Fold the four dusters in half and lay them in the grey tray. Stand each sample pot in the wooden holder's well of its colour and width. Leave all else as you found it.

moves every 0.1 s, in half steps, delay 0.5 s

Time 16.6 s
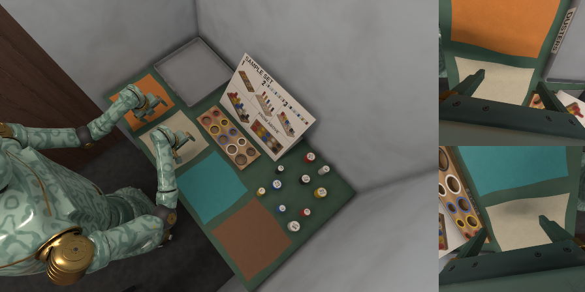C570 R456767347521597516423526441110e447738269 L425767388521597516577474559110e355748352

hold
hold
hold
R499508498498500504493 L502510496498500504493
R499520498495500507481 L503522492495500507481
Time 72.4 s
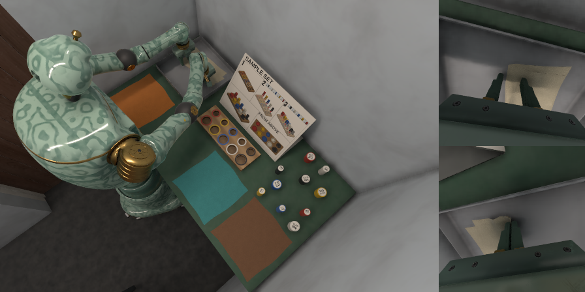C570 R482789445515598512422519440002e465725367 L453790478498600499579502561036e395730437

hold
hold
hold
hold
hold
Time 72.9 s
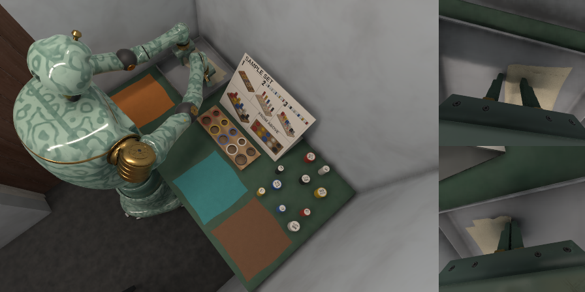C570 R482789445515598512422519440002e465725367 L453790478498600499579502561036e395730437

L499502498
L499504498
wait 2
L499504498498500501493
L496504498
L493504495498500501486
L489504493
L489504493500500500492
L489504493
L489504493498500501493
L488504492498500501494
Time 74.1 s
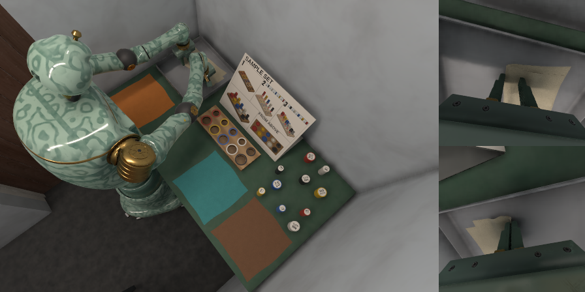C570 R482789445515598512422519440002e465725367 L453790478498600499579502561021e395731437

L487504493501500502495
hold
L493506498
L496506501498500501500
hold
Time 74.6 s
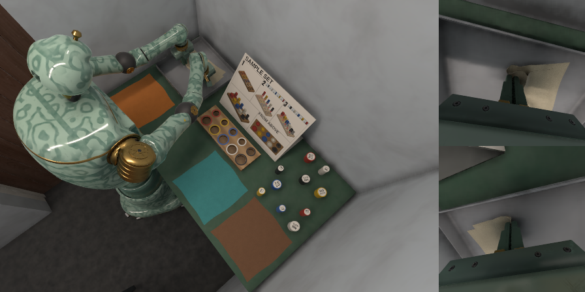C570 R482789445515598512422519440002e465725367 L451790476499600499579502561004e392735435

hold
hold
hold
R502496499502500499500 L498500501503500500500
R503492500502500496500 L500496503505500496500
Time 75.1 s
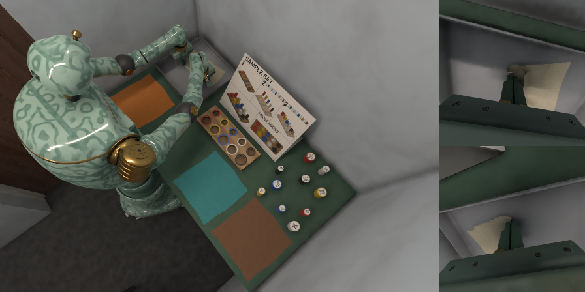C570 R482789445515598512422519440002e465725367 L450790476499600499579501561002e391736434

R504486502503500495500 L504488505507500492500
R505480503507500492500 L506480508510500490500
R507476505507502489500 L510474510513500487500
R509472505507500487500 L514468511513500484500
R511470507508500488500 L516468513515500483500
R511470507510500487500 L517466515515500483500
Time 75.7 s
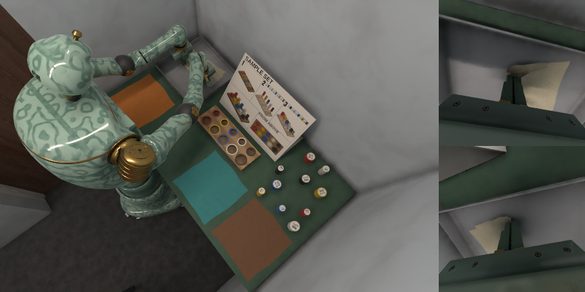C570 R482787446518597514423523441002e466726366 L451789476503600502579496561002e390738434

R512468508510500487500 L517466515513500484500
R513468510508500488500 L518468516513500484500
R516468513508500488500 L519468518513500484500
R517468515508500488500 L519468518511500486500
R520468515508500488500 L522468518511500486500
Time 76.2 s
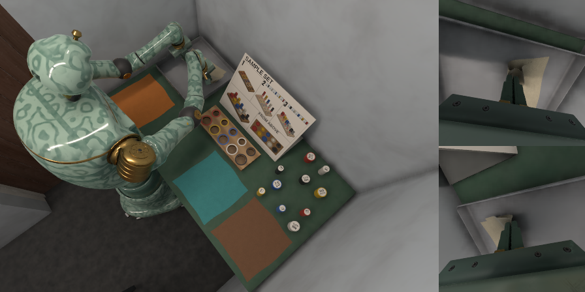C570 R485780447527594521425535443002e469728363 L455781479516598513578479559002e386741433

R520468515508500488500 L522468518513500484500
R520468515508500488500 L521468519513502484500
R521466516508500488500 L521468519513502484500
R521468516508500488500 L521468519512500483500
R521468516508500488500 L521468516510500484500
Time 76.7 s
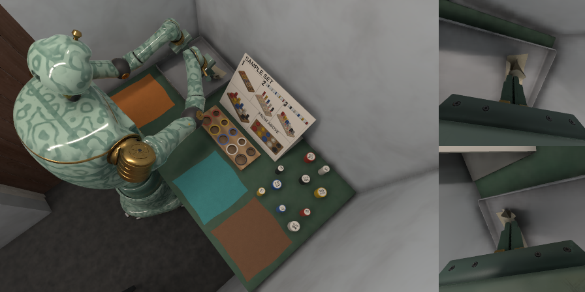C570 R490771451538588529430548447002e471727362 L461772484531592525573461556002e385741434

R520466515510500490500 L519468518511500486500
R519466513510500490500 L519466518511500486500
R517468512508500488500 L518468516511500486500e493496511
R517470512507500489500 L517470515510500487500e493494511
R514474511507500492500 L514472511510500490500
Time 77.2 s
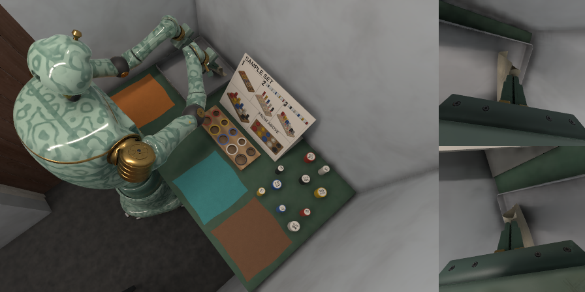C570 R494763456546582535435558450002e473723364 L466765489542584533567446551002e383741436

R512478508505502493500 L512476511508500491500
R509482505503502495500 L509482508505500493500
R507486505502500496500 L505488506503500495500
hold
R502498499502500499500 L500498500
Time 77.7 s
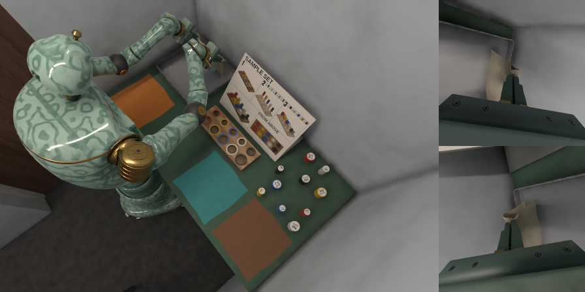C570 R499755460553574541441567455002e474721364 L471756493552575541560434545002e383739438

hold
hold
hold
R499498498
hold
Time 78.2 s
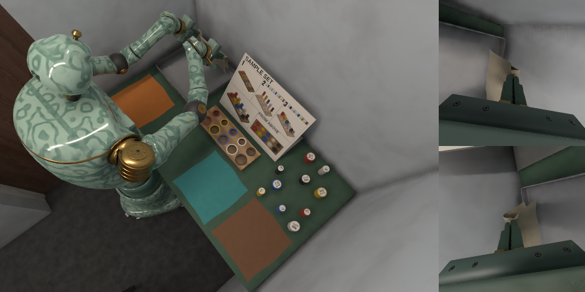C570 R501752461555572542442569456002e474719365 L473754494555572542558431544002e383739438

hold
hold
hold
hold
hold
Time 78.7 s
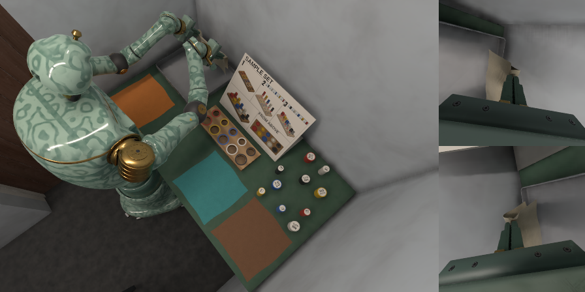C570 R500752460555572542442569457002e474720365 L473754494555572542558431544002e383739438

hold
hold
hold
hold
hold
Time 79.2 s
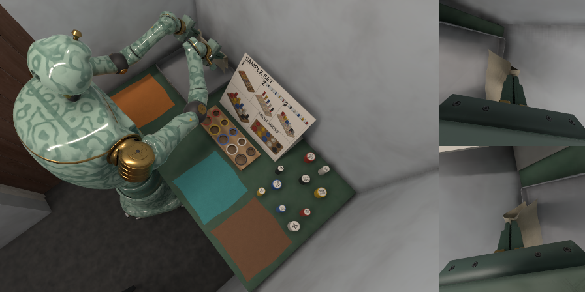C570 R500752460555572542442569457002e474720365 L473754494555572542558431544002e383739438

R504500502 L503498503
R509500505 L508500507
R512500508500500497500 L513500510
R514500511 L517500512502500499500
R516502510 L517502512503500497500
R513504507502500499500 L516506510
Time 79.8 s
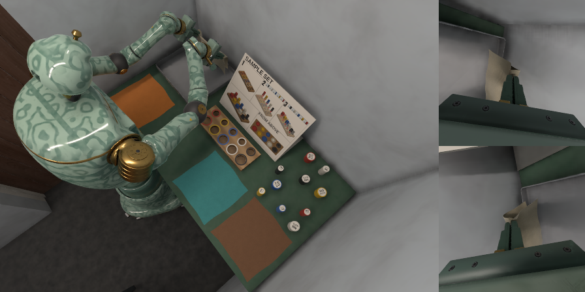C570 R501752461555572542442569457002e474719365 L473754495555572542558431544002e383739438

R509508505 L511506507500500497500
R504508502 L505508503
R497512500500500497500 L500512500502500499500
R493518495 L499514498
R492520493500500500500 L497516497
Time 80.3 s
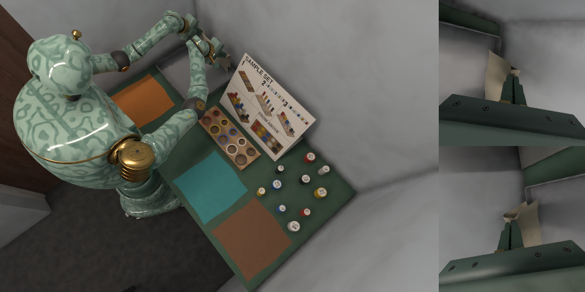C570 R504753463556571542443570457002e473717367 L477755498555572543557430543002e386735439

R492520493 L497518497
R492518493 L495518497
R491518492498500501500 L493516495498500501500
R490518490 L492516493
R490518490498500501500 L492518493
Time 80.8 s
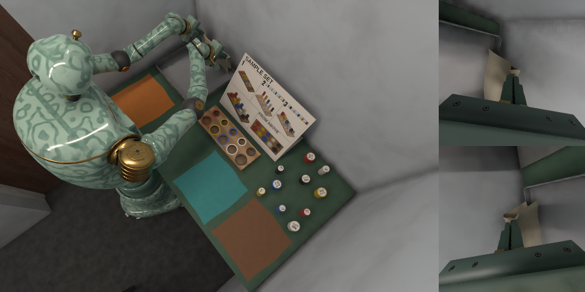C570 R504758463556571543444571457002e472718367 L478759498556571543557430543002e386736439

R491516492 L489518493498500501500
R488516492498500501500 L488516492
R488516492 L488516492
R491514492498500501500 L488514492500498503500
R494510492 L492510493
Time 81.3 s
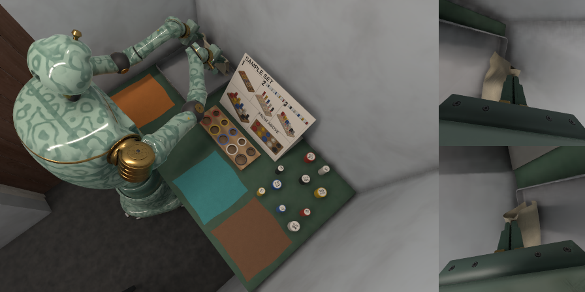C570 R502763461556572542443570456002e472721365 L477764497555572542557430543002e384738438

R495506494e506502495 L495508494
hold
L497500500
hold
hold
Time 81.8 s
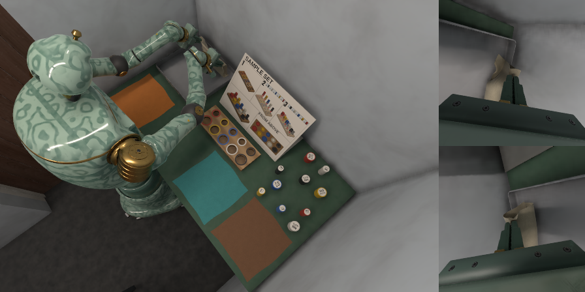C570 R499767459555573541442568455002e471724364 L474768495554573542558432545002e382741436

hold
hold
hold
hold
hold
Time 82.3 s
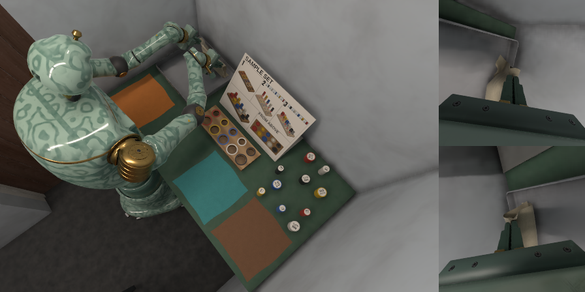C570 R499767459555573541442568455002e472724364 L473768495554573542558432545002e382741436

R499500498
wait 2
R500494500 L499496498
R500490500 L499492498
R501484502 L500488500502502499500
R504482502503500500500 L503484500e496496508
R505484503 L503486500500500497500e496496508
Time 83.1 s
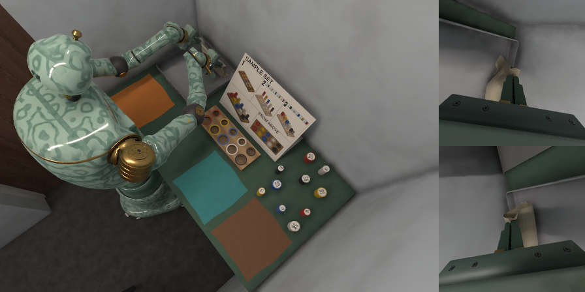C570 R499767459555573541442568455002e472724364 L473768495554573542558432545002e382741436

R507488505502500499500 L500490500500500497500
R506492508 L500494500
R509498508502500499500 L501498502
R510500510 L503500503
R512500508 L503500503
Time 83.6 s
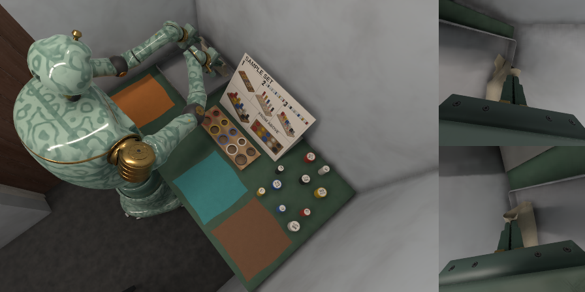C570 R499764460554573542442569456002e473723364 L474766495555572542558431544002e381741437

R508502507
R504504502 L500500500
R500508500 L497504497
R497512497 L493508495
R495512497 L493508495
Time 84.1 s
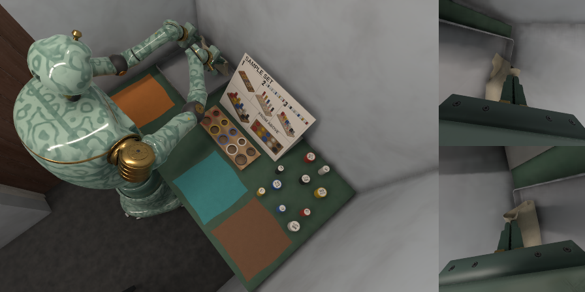C570 R502764462555572542442569457002e472720366 L474765495555572542557431544002e382740438

R495508497 L495506497
hold
L499500498
hold
hold
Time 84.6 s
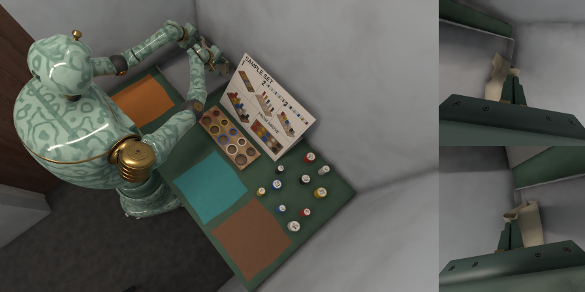C570 R503766463555572542443569456002e471721367 L474767495555572542557431544002e381741437

hold
hold
hold
hold
R497502497 L496502498
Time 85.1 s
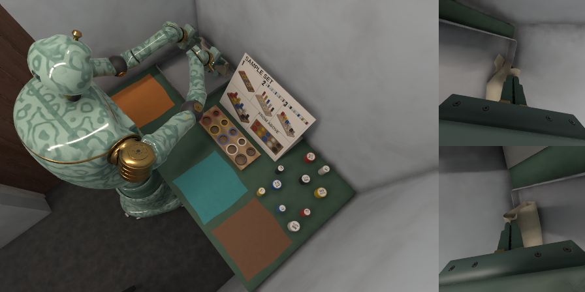C570 R502767462555572542443569457002e471721366 L473767494555572542557431544002e380742437

R495504494 L493504495
R491508492498502501500 L489508493498500501500
R490510490 L487510490
R487514487497500503500 L483512488500500503500
R487514487 L483514488500500503500
R487514487497500503500 L484516487498500504500
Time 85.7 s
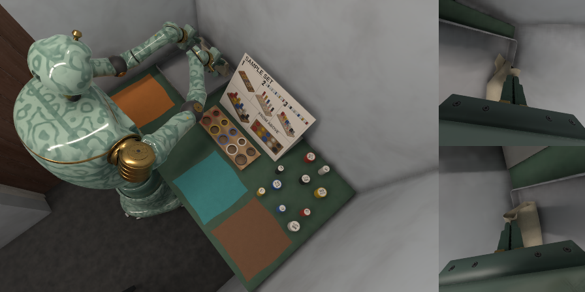C570 R501767462555572542442569457002e471722366 L473768494555572542557431544002e380742437

R486516486 L486516489
R484516487497500503500 L484516490497498503500
R484518487497500503500 L483518488497500503500
R486518489498500504500 L483518488498500504500
R487518487498502504500 L484518490498500504500
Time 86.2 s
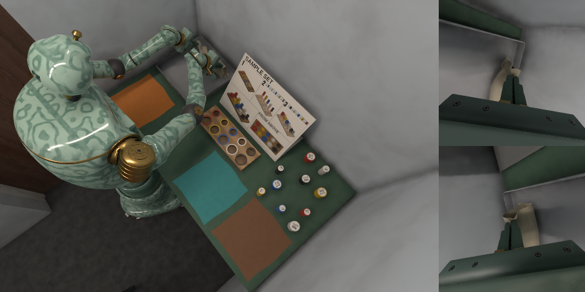C570 R498771459553574540441567455002e471725364 L469772491553574541559433545002e377745435

R487518487 L487518490498500504500
R487520487497500503500 L487518490497500503500
R488520489495500504500 L487520490497500503500
R490520490497500505500 L487520490498500504500
R488522492497500505500 L488520492497500505500
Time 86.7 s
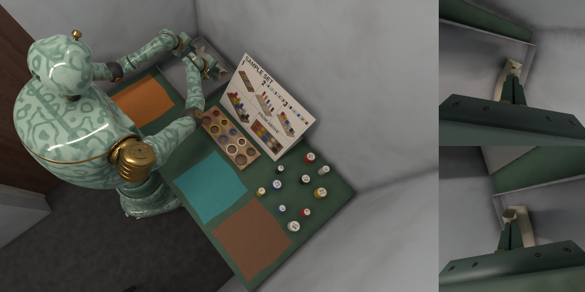C570 R495776456551577539439564454002e470728362 L465777488551576539561436546002e374748433

R490522490 L488522492497500505500
R490520490497500503500 L489522493497500505500
R491518492497500503500 L492518493
R495514494497500503500 L493514495497500503500
R497510497497500503500 L495510497
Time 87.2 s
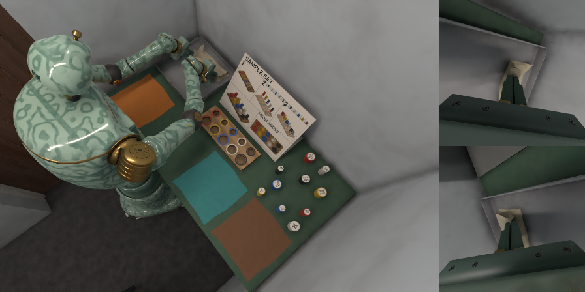C570 R491782453548580536436560452002e469731361 L462783486548580537563439548002e372750431

hold
R499500498
hold
hold
hold
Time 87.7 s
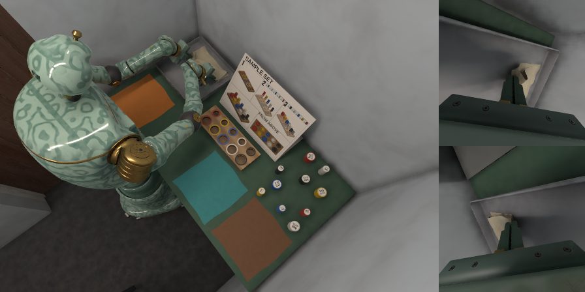C570 R489786452546582534435557450002e468732361 L460787484546582535565442550002e371750430

hold
R500500497 L495500497501500502500e493500503
R498502494 L492502493
R495502494 L489502493
R496502495 L488500492
R496502495 L488502492
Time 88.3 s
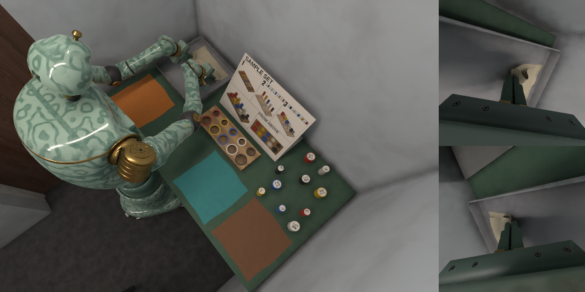C570 R489786452546582534435557450002e468732361 L460787484546582535565442550002e371751430

R498500494 L489502493
R499500496
hold
hold
hold
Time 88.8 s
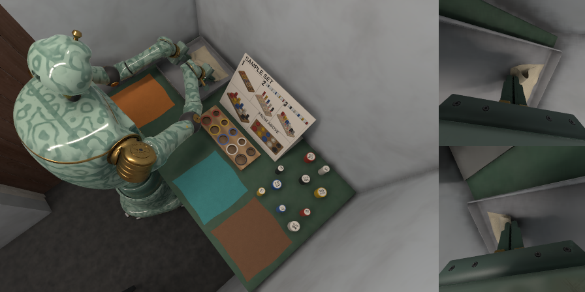C570 R488787451546582534435557450002e468733360 L458788482546582535565442549002e368752430

R500496497500500500510 L497498500501498502510
R500494497500500500514 L497496500501498502515
Re507496499 L499496498
R497496500502500499508 L499496498498500501508
R497496500
R497496497 L499498498
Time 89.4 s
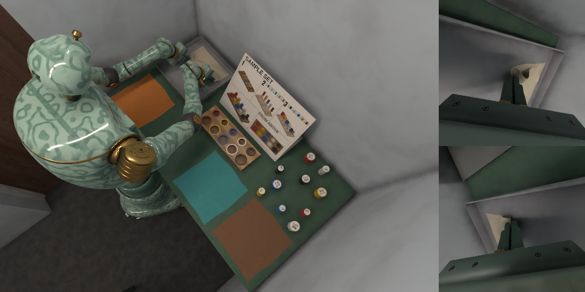C570 R488787451546582535435557450002e468733359 L457788482546582535565443549002e368752429

hold
hold
hold
hold
R496490498500500500504 L495490497500500497503
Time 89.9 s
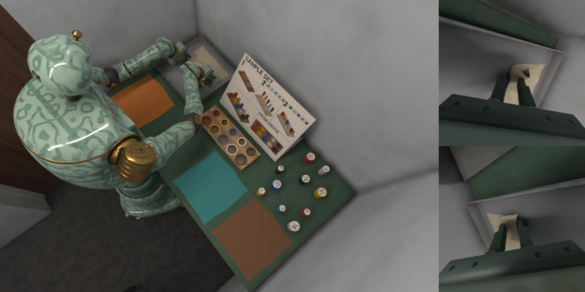C570 R488786450546582535435558451024e469733359 L457787482544583535566443550025e368752429

R491482495500500500512 L489480493500500497512
R484470490 L484470487
R481462487498500501504 L482462484500500500504
R479458484 L482458484
R481458482497500503500 L483456485498500501500e496498501
R479458481497500505500 L486456486497500503500
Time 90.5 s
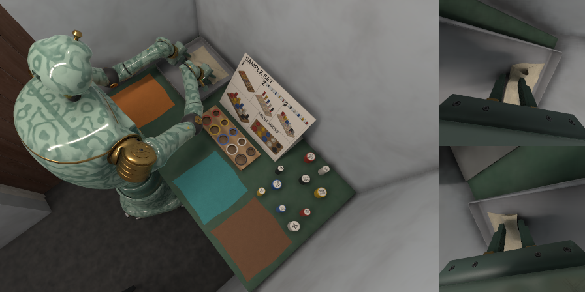C570 R487784450546582535435558451036e470734358 L455785481545582535565443550037e367753429

R479458481 L486458486495500504500
R478460479495500504500 L487460484497500505500
R480460478495502504504 L487458484497500505503
R480460478497502505500 L489458486497500505500
R481460477497500505500 L490460488497500505500
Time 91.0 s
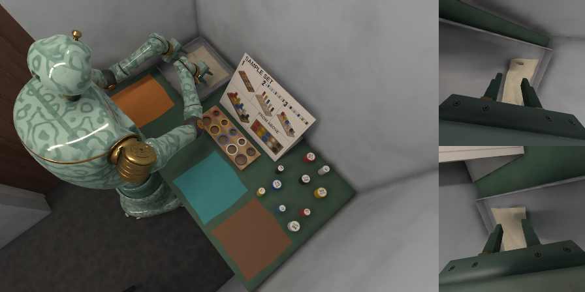C570 R482774445544583534434555450040e471735355 L451775477545582534565443550041e365754428

R485468481 L494468489497500505500
R490480488497500503500 L497478493e513496503
R495490494e501498502 L497490497498500501500e504498505
Le500498503
hold
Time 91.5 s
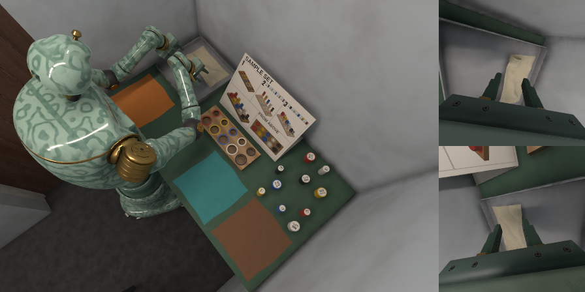C570 R476763439540586531431551448044e469737354 L447764474541585531568448552044e369753426

L500498497
hold
B499500500
B493502499
R499498498 B481505498
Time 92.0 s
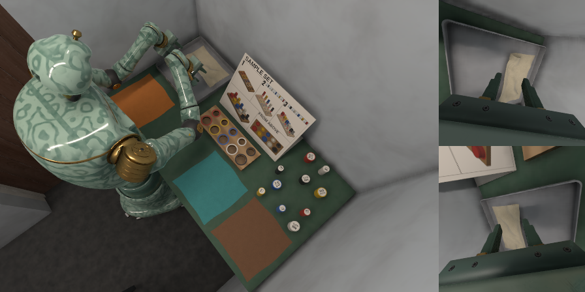C570 R475760438539587530431550448044e469737354 L447761473540586530569450552044e371752427

B468508497
B456511497
B447513496
B442515495
B440515495
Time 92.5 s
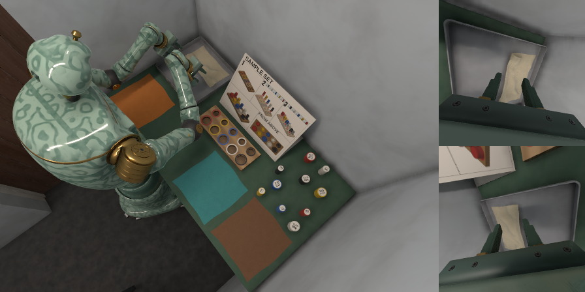C570 R472761435539587530430549448044e466737352 L443761470540587530569450552044e368752425

B441515495
B446514496
L500500500 B455512496
B465509497
B478505498
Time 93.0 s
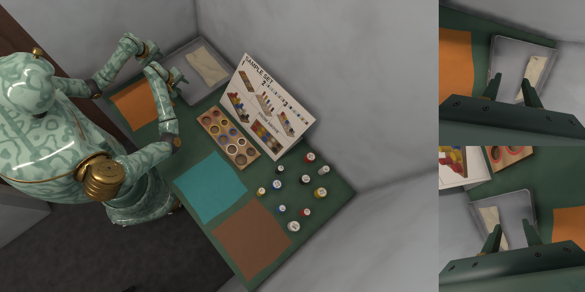C570 R449760419540587529430550449044e442737336 L422761455541586530570450551044e345752410

hold
hold
hold
hold
hold
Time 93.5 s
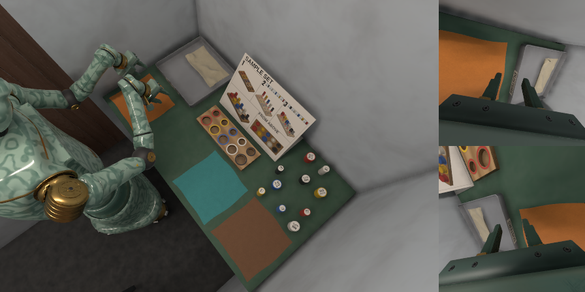C570 R430760407541587529429550450044e422738324 L403761443541586529570449550044e326752399

hold
hold
R492506499497500503500 L492506497498500504500
R480512496495500507500 L481512493494500508500
R469524492490498513500 L469522492489498512500
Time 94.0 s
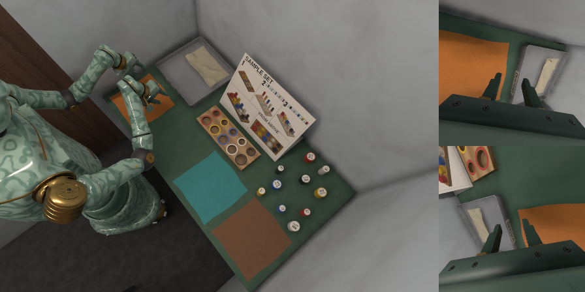C570 R431760407540587529429550450044e422737324 L403761443541586529570450550044e326752399

R462532490487498519500 L462530490487498516500
R460536490487498519500 L461534489486498520500
R460540490487498519500 L461536489486498520500
R464540492486498517500 L464538489486498520500
R468540491484498519500 L467540489486498520500
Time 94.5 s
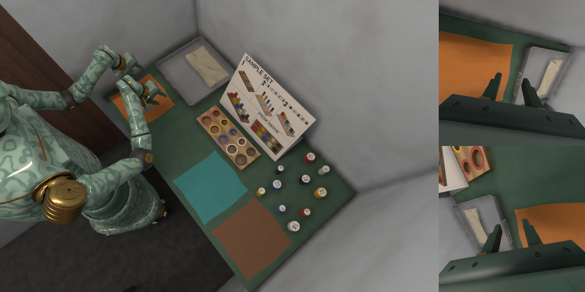C570 R426764406534591524426542447044e420738324 L399765442535590524573457553044e326753398

R470542489486498520500 L471542491486498520500e506500495
R472544489486500520500 L474544491486498520500e504500499
R475544490487500519500 L475544492486500520500e504498499
R477544491487500519500 L477544491486500517500
R483536493489500515500 L483536493489500515500
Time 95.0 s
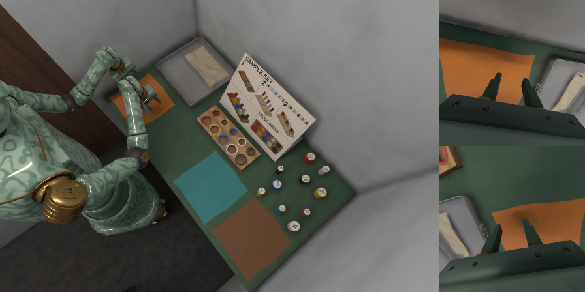C570 R417775404517598512422521441044e414740326 L390775439517598512578479559044e328754394

R490524495492500509500 L489526494494500511500
R495510497
L499502498
hold
hold
